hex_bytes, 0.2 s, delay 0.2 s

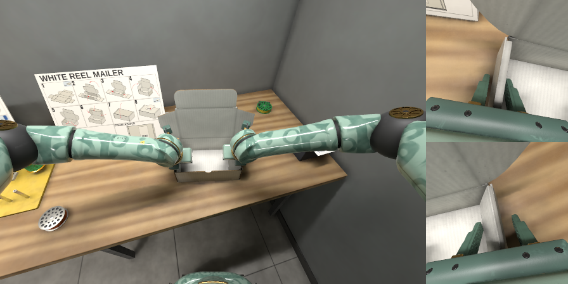R 86 534 382, -2 87 49, 100 1 4, 56. L -126 546 372, 0 88 47, 100 -1 2, 29. Base. Head 0 50. Camera 568, 0 77 64, 100 0 0

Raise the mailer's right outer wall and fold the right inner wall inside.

8068177FF8047E8804DA1800800800800800800BD8800800800800800
